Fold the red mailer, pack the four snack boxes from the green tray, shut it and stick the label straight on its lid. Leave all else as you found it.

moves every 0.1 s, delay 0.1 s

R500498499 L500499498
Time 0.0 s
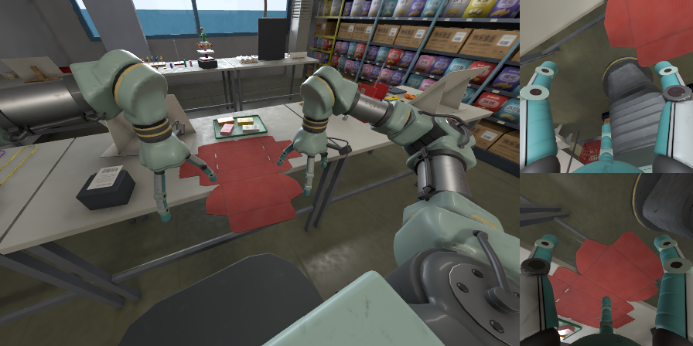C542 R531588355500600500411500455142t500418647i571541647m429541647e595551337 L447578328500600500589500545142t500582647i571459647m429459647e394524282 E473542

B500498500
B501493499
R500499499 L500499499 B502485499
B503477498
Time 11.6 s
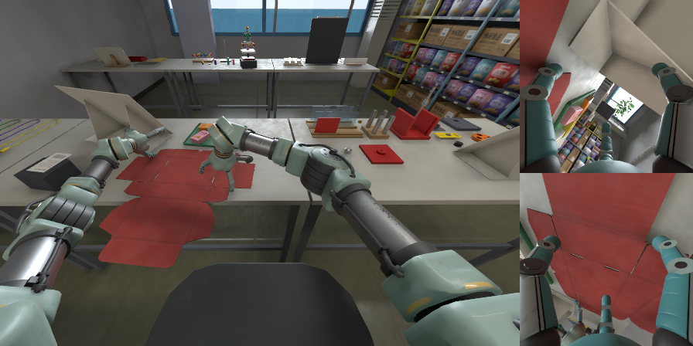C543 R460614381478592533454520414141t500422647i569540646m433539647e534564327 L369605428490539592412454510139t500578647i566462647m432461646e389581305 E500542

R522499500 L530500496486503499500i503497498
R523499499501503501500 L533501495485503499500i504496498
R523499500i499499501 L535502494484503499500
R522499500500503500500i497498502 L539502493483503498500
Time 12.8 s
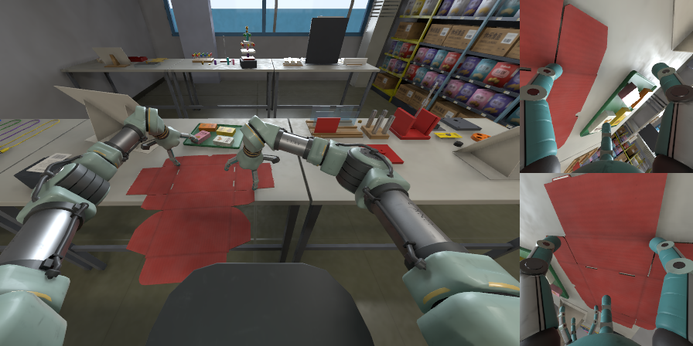C543 R486614383482592535445520419138t500422647i565538647m433539647e558565328 L408611417500585553415472544139t500578647i567463647m432461646e398567316 E500542

R534499510501506501500 L535504460492502499500i504487496
R533499512501506501500 L534503457495502498500i504486496
R532499513501506501500i489502503 L533502456
R531499514501505501500 L533501456498502498500
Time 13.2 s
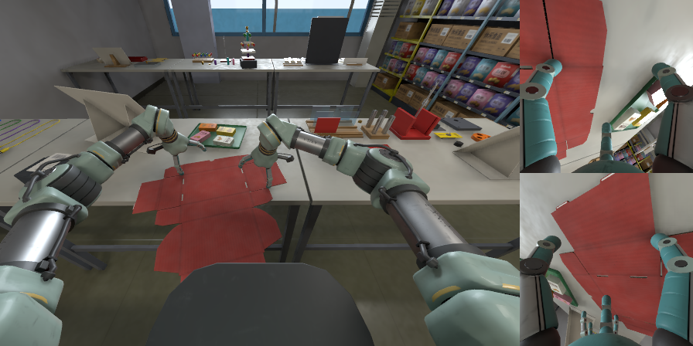C543 R499614387484592537440521423140t500422647i570536646m433539647e567565327 L419613404501591542417477551141t500578647i571465646m432461646e394567313 E500542

R532500517501505501500i494502502 L530502457499502499500i501488497
R531500519501505501500i499500500 L529502458499503499500i500493498
R531500521500505500500i501501500 L530503459498503499500i499495499
R530500521500505500500i503501499 L532504460496504499500i499499500
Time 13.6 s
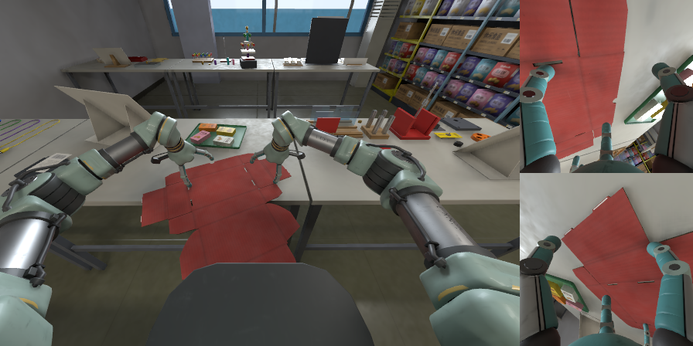C543 R510614393486591538435520427135t500422647i558541649m433539647e573565326 L430614389503592540418479554142t500578647i570452644m432461646e387568308 E500542

R529498523501505500500i504501499 L532504460495504500500i500501501
R528499524501504500500i505500499 L533504460495504500500i500501501
R526500525501504500500i505498499 L534504462495505500500i500499500
R525499526501503500500i504497499 L536505464495506500500i500499500
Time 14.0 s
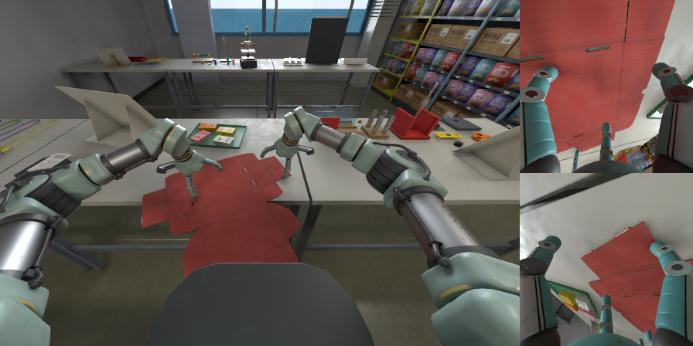C543 R520614401488592538431520431138t500422647i562544647m433539647e574564326 L441615374504594534421483559142t500578647i567456646m432461646e387568308 E500542

R523498527503503500500i504496500 L536505465495507501500i501500500
R522497528506503501500i503495500 L537504465495507501500
R520496528508503502500i503494501 L535503468495506501500i501501500
R519495528510503502500i502493501 L533502472496506500500i500502500
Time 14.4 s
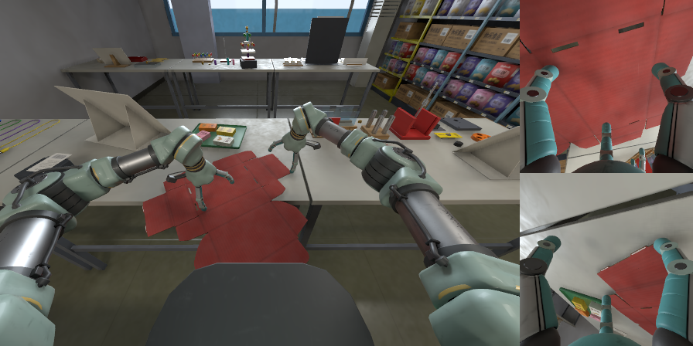C543 R529613411489591540428521434141t500422647i568543646m433539647e571563326 L454617361505596526427486566142t500578647i567456646m432461646e390569310 E500542

R513492527513502503500i500497501 L529501476497506500500i500504500
R508492526516501503500 L526500479497506500500i500504500
R500492524517500504500i498500500 L524500481498505501500
R494492522517499504500 L524500482498505501500
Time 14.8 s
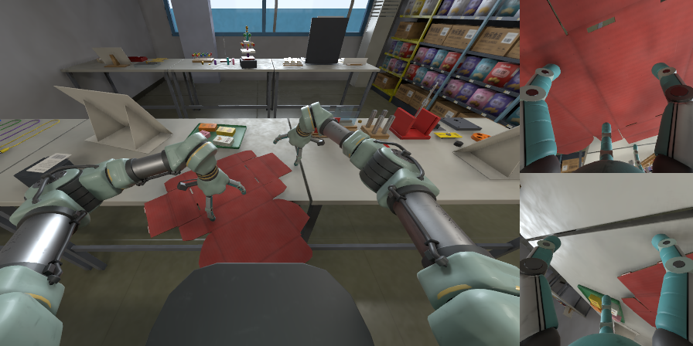C543 R534611422487584553425527439140t500422647i570538647m433539647e570565326 L464618352507597521432489572140t500578647i567460646m432461646e396570314 E500542

R488493519515499504500i498500500 L524500482498505501500
R484494514513498503500 L524500482498506500500
R481495510510498502500i500501500 L524500481498506500500
R482495507509498502500 L522499482498505501500
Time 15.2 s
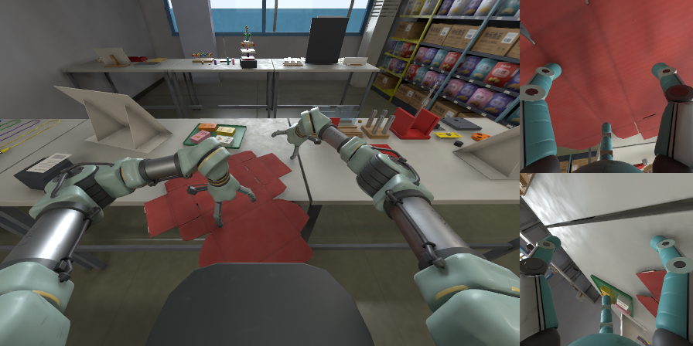C543 R530609430483573567425534444139t500422647i567537647m433539647e569569326 L473618345507598518437490577140t500578647i567461646m432461646e402570317 E500542

R490492505506499502500i500502500 L513495485
R499487503505500501500 L503489490
R504477502 L496480494
R504471500502501501500 L495473496500499499500
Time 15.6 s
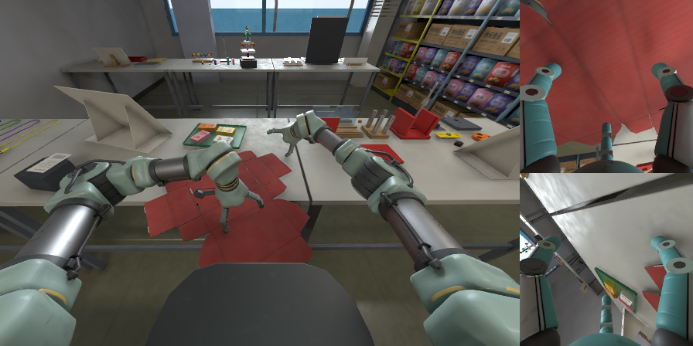C543 R526607433481567572425537445139t500422647i567539647m433539647e567570326 L478617340507598516440491580140t500578647i567461646m432461646e406569319 E500542

R502476499501500501500 L497478498
L499488498
hold
hold
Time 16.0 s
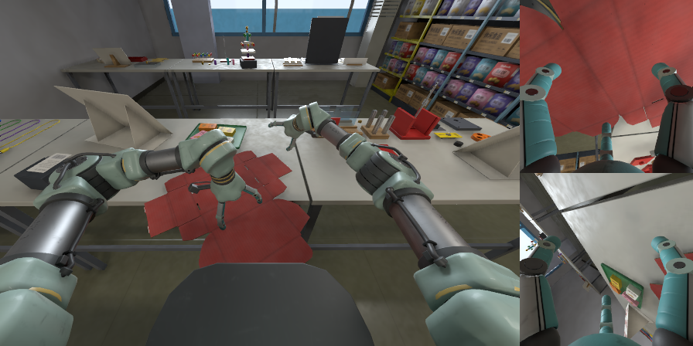C543 R527599433480565573425538446139t500422647i567539647m433539647e569567326 L477610339507598516440491579140t500578647i567461646m432461646e405565320 E500542

hold
hold
hold
L499499500
R500499497
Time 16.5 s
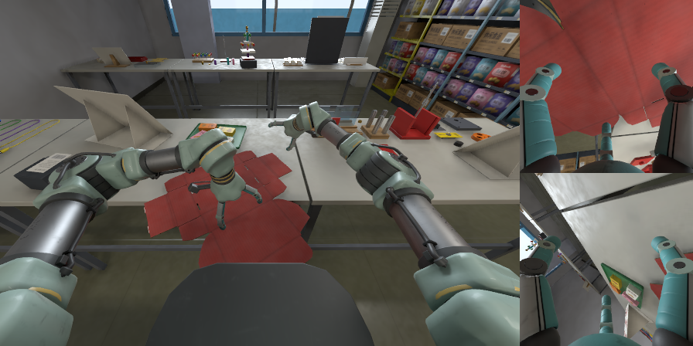C543 R527599433480565573425538446139t500422647i567539647m433539647e569567326 L477610339507598516440491579140t500578647i567461646m432461646e405565320 E500542

hold
hold
R500498498
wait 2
R510500480496502499500 L501496519505500498500
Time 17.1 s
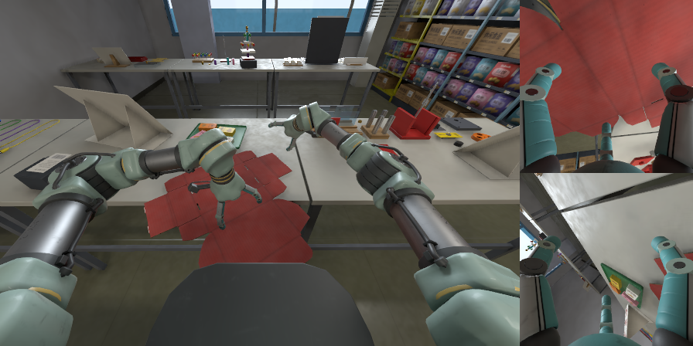C543 R527599433480565573425538446139t500422647i567539647m433539647e569567326 L477610339507598516440491579140t500578647i567461646m432461646e405565319 E500542

R521502462492504499500 L503493540510499496500
R531504449489505499500i501500500 L504491554514498495500
R533504447488505499500e546502483 L505491556515498495500
R532504447488505499500e542499483 L505491556515499495500
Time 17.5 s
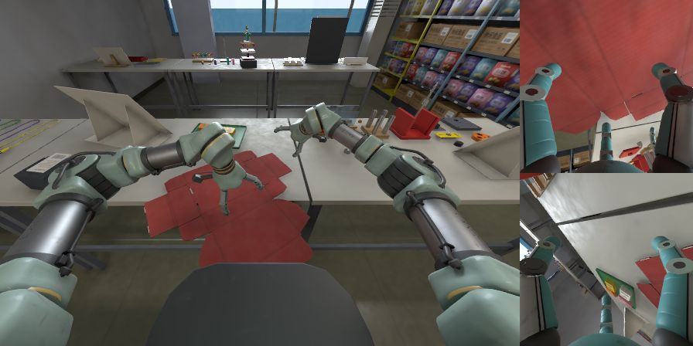C543 R535601420484572568422534447140t500422647i568539647m433539647e581567323 L478608354511595528438485577140t500578647i567461646m432461646e405565319 E500542

R531505447488505499500 L504492557516499494500e506505502
R531505448488505498500 L504492557516499494500e505502502
R531504448488505498500 L504492556516499494500e509505503
R531504448487505499500 L504491556515499494500
